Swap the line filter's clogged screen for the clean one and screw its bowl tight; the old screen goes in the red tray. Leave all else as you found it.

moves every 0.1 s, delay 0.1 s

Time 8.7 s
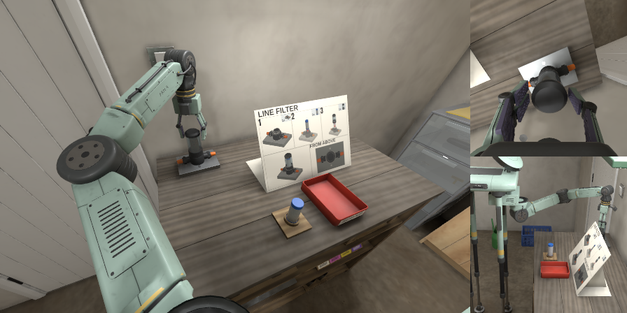C540 R460594389500600499400500502071e438559307 E479539

R500506500
hold
R500500500500500500460
R500500500500500500460
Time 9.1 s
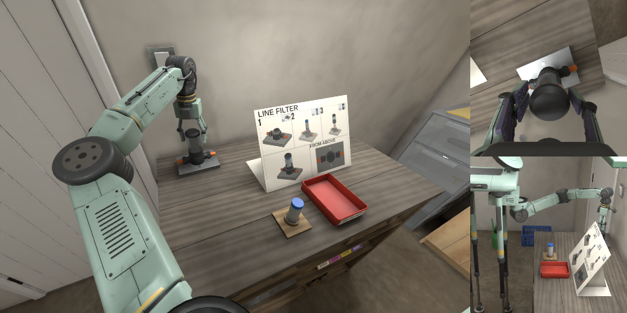C540 R460595390500600499400500502071e438559306 E479539

R500500500500500500460
R500500500500500500460
R500500500500500500460
R501500500500500500460
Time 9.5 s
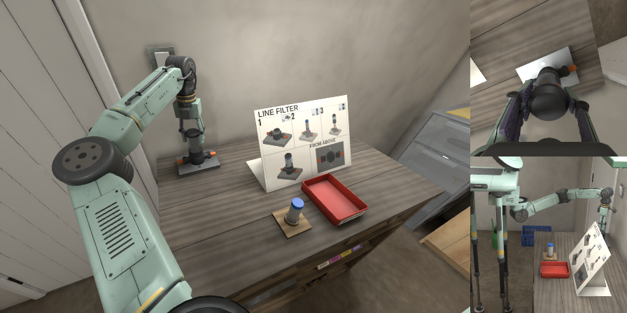C540 R460595390500600499400500502055e438559306 E479539

R501500500500500500490
R501500500500500500490
R501501500500500500490
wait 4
R501500500500478500500
R501500500500455500500e500496498
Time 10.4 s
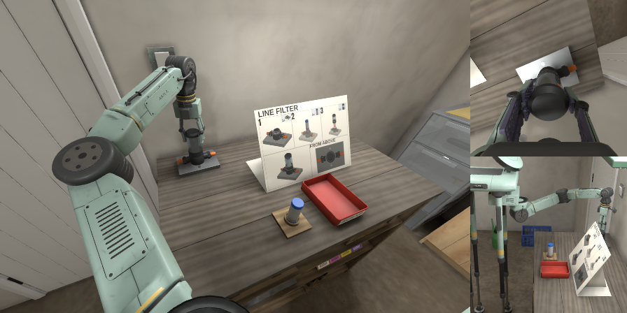C540 R460595390500600499400500500054e438559306 E479539

R501500500500442500500
R501500500500441501500e501494498
R501500500500442501500
R501500500500443501500e501493497
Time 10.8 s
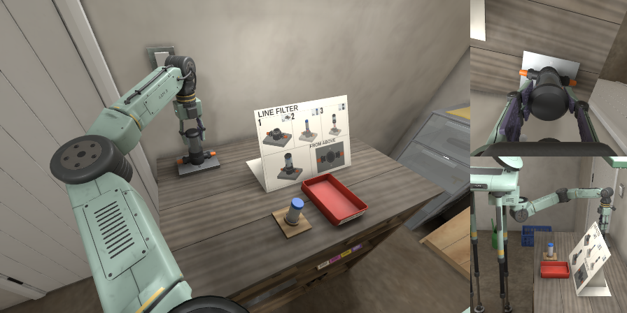C540 R460595390501600499430500428054e438557306 E479539

R500500500500443501500
R500500500500442501500e501492497
R500500500500441501500
R500500499500442501500e502491499
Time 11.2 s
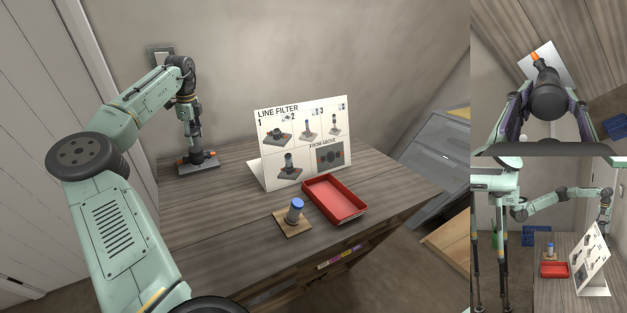C540 R460595390501600500504500400054e438554305 E479539

R500500499499443501500
R500500499499442501500e503492498
R500500499499442501500
R500500499499442501500e503492498
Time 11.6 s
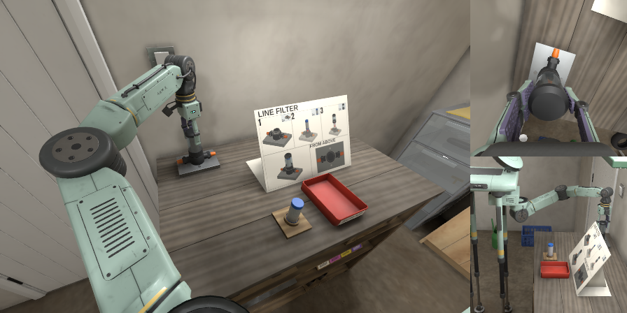C540 R460594390501600500576499434054e438552304 E479539

R500500499499442501500
R500500498499442501500e504490499
R500500498499443501500
R501500498499443501500e505490499
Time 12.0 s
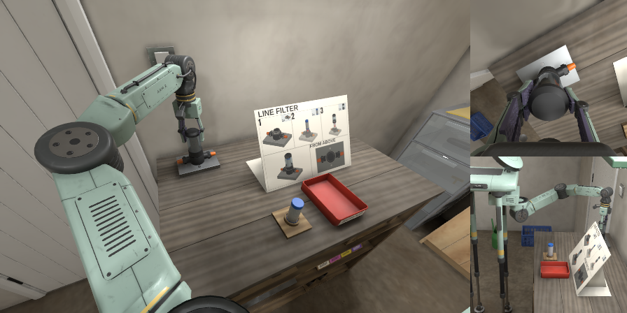C541 R460594390501600501599499510054e439548303 E479539

R501500498499441501500e502498501
R501500498499441500500
R501500498499443500500
R501500498499442500500
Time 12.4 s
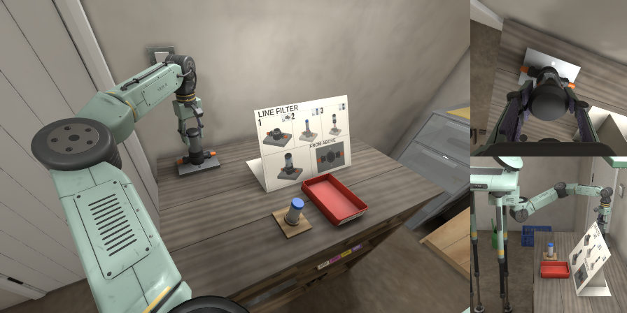C541 R460594390500600501561499580054e440547303 E479539

R501500498499442500500e501501502
R502500498499443500500
R502500498499443500500
R502500499499443500500e501501501
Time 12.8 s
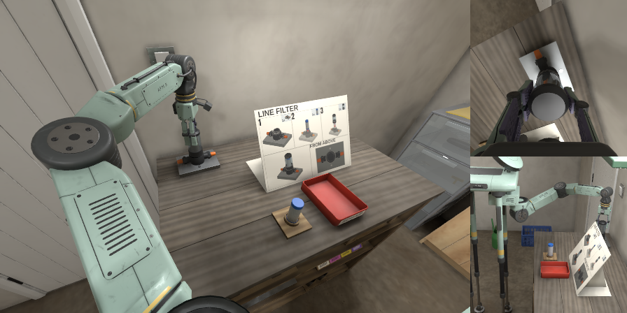C541 R460594390500600500482500598054e440547303 E479539

R502500499499443500500
R502500499500447500500
R502500499500466500500
R502500499500485500500
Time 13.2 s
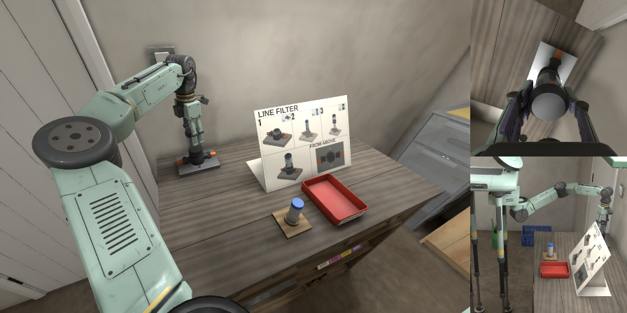C540 R460594390500600500419500559054e440547303 E479539

hold
hold
R502500499500502500513
R502500499500506500500
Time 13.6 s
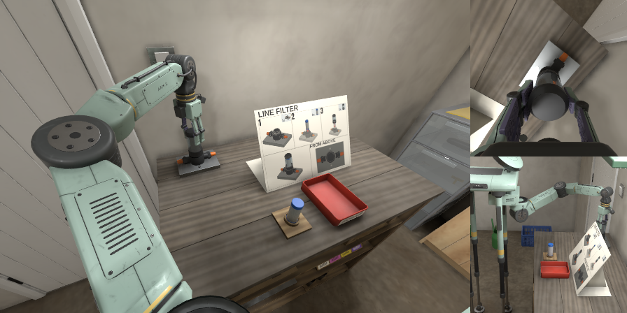C540 R460594390500600500416500554054e440547303 E479539

R501500500500525499500e500502501
R500500500500545499500
R500500500500556500500e498507503
R500500500500559500500
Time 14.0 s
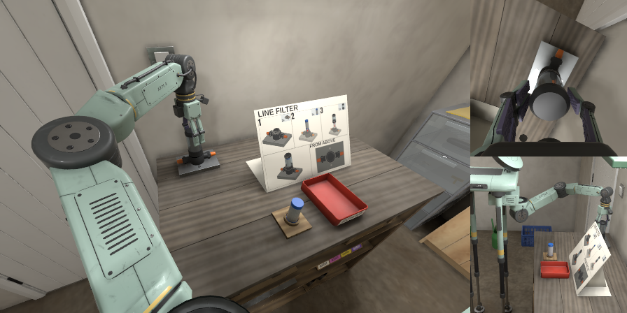C540 R460594389501600500445501584067e439548303 E479539

R500500500500559500500e498507503
R500501500500559500500
R500500500500559500500e499506503
R500500500499560500500
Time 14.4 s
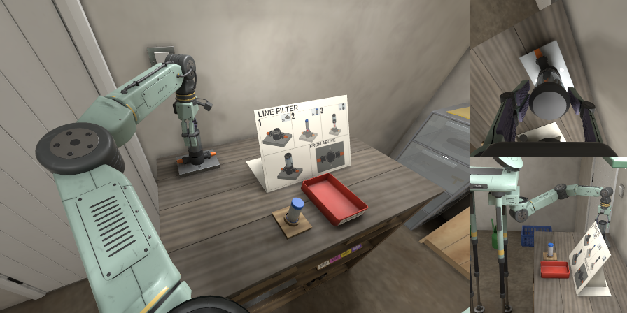C540 R460594389500600500525500597067e438552304 E479539

R500500501500559500500e499506502
R500500500500559500500
R499500500500558500500e499505502
R500500500499559500500
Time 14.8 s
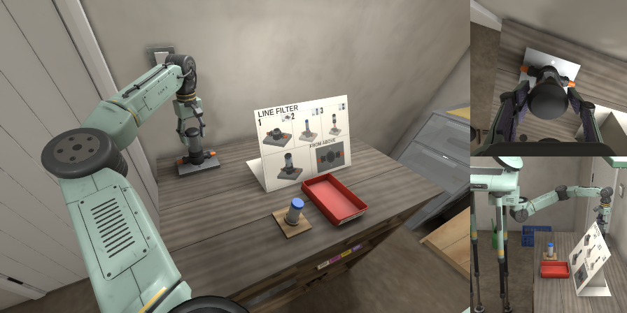C540 R460594389500600500588500547067e438555305 E479539

R501500500499559500500e500505501
R500501500500559500500
R499500500500558499500e499505501
R500500500500560500500
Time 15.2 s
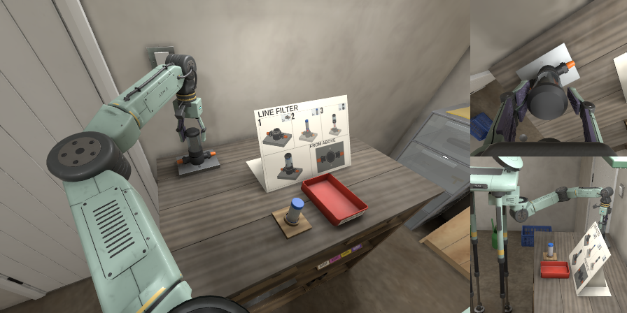C540 R460594389500600500594500466067e438557306 E479539

R501500500500559500500e500504502
R501500500500559500500
R499500500499559500500e501502502
R499500500500559500500
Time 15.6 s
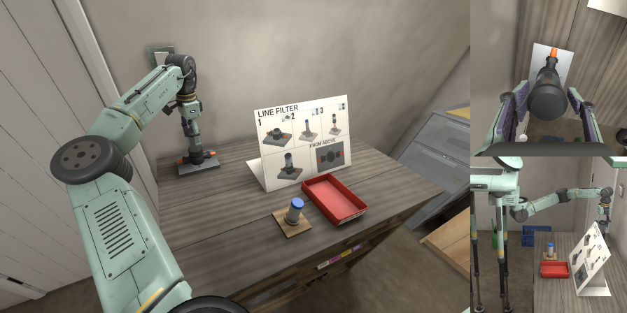C540 R460594389500600499537499407067e438559307 E479539

R500500500500558500500
R500500500500555500460e500503501
R500500500500536500460
R500500500500509500460e500493497
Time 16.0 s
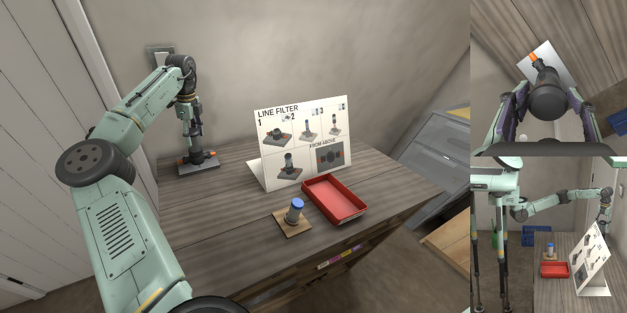C541 R460594389500600499461499408064e438560307 E479539

R500500500500479500460e501487496
R500500500500455500460
R500499500500443500490e502491499
R500499500500441500490
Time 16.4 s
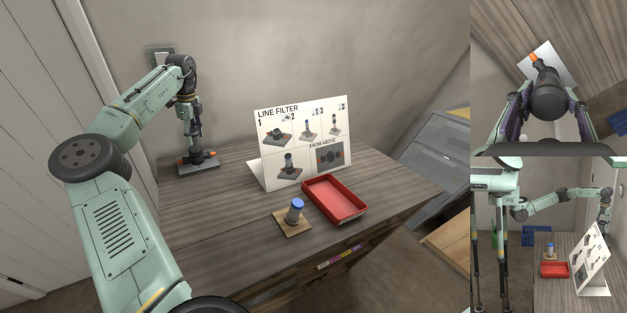C540 R460594390500600500496500400054e438556306 E479539

R500499499500440500490e501493498
R500499499500441501500
R500499499500441501500e502492498
R500499498500441501500
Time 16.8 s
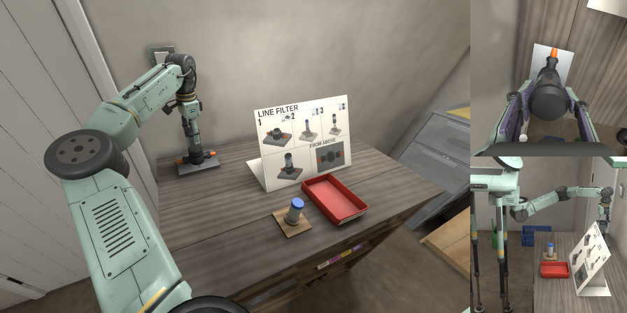C541 R460594390501600500572499430054e439553305 E479539

R500499498500442501500
R500498498500442501500
R500498498499440501500
R501498498499440501500e503492498
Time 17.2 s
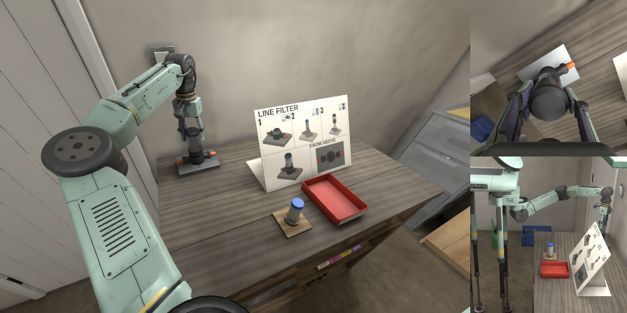C541 R460593390501600500600499506054e439552304 E479539

R501498498499442501500
R501498497499441501500e504489497
R501498497499441501500
R502498498499441501500e505489498
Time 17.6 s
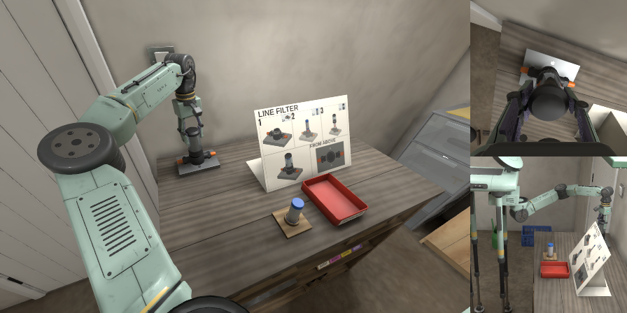C541 R460593390501600500562499578054e440549303 E479539

R502497498499442501500
R502497498499441500500
R502497498499442500500
R502497499499441500500
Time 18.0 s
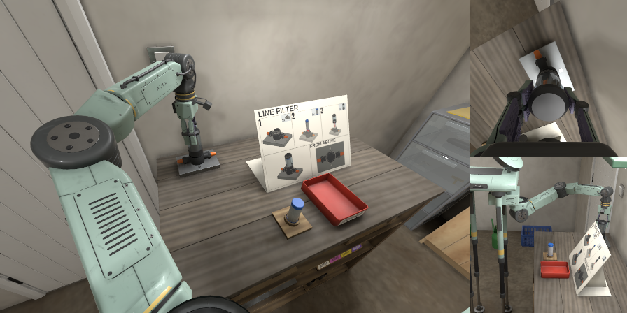C541 R460593390500600500485500599054e440546302 E479539

R502497499499441500500e506491500
R502497499499446500500
R502497499499465500500
R502497500499486500500
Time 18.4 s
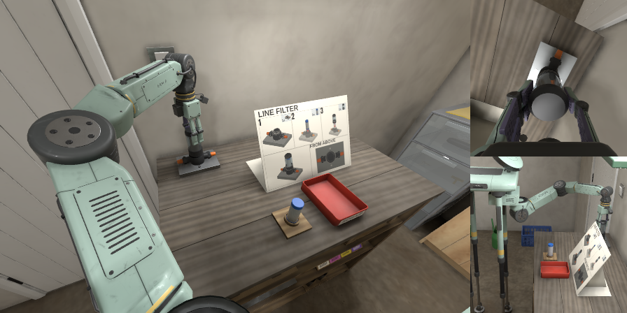C541 R460593389500600500419500559054e442543302 E479539

hold
hold
R502497500500501500513
R502497500500505500500
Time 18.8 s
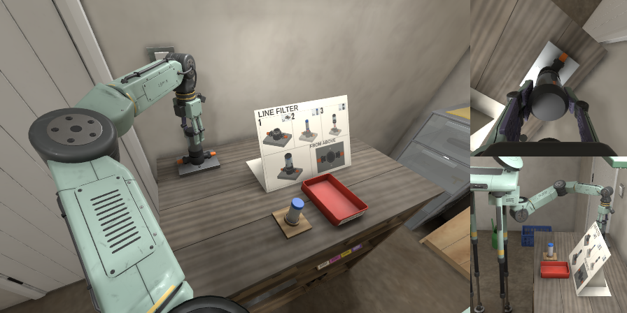C541 R460593389500600499416500554054e442543302 E479539

R502497500500525499500e500502501
R500500500499545499500
R499501500499557500500
R500501500500558500500e496509502
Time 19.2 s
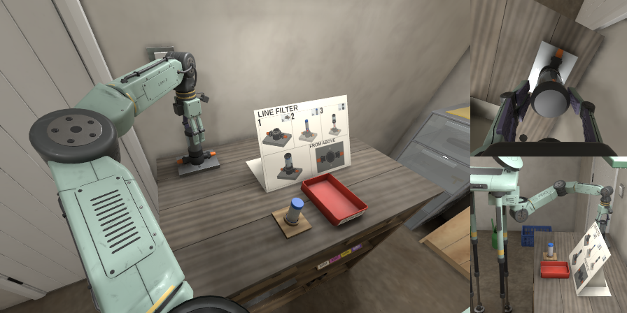C540 R460592390500600499445501584067e441546303 E479539

R500500500500559500500
R499500500500558500500e497507502
R500501500500559499500
R500501500500559499500e498506503
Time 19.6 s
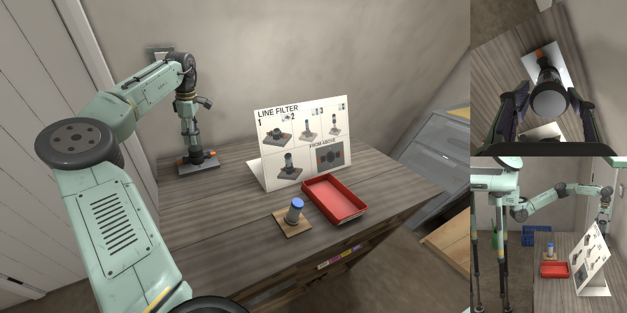C540 R460592390500600500526500597067e440549304 E479539

R500501500499558500500
R500500500500559500500
R501500500500559500500e498507502
R499500500500560500500
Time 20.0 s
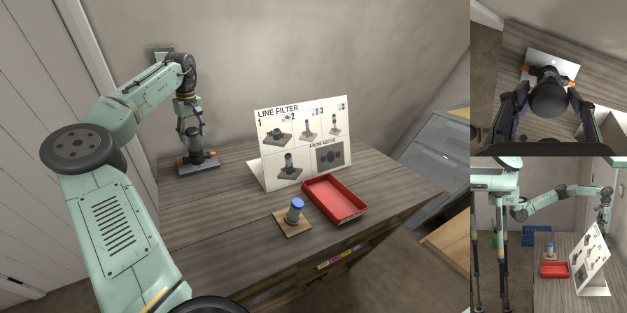C540 R460593389501600500588500547067e439552304 E479539

R500500500500560500500e499506502
R500501500500559500500
R500501500500559500500e500503503
R500501500499559500500
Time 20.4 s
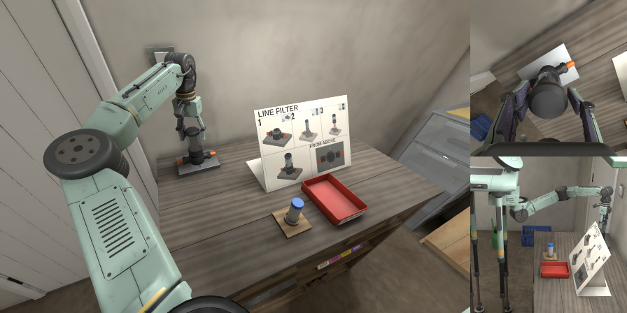C540 R460593389500600500594500465067e438555305 E479539

R500500500499558500500
R500500500500559500500e499505502
R500500500500558500500
R500500500500560500500e499504500
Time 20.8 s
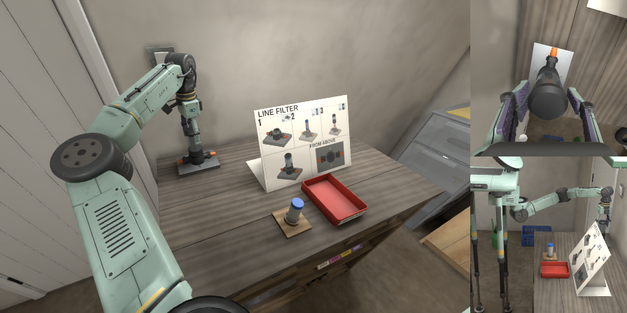C541 R460593389500600499538499407067e438557306 E479539

R500501500500558500500
R500501500500554500460e499503500
R500500500500536500460
R500500500500510500460
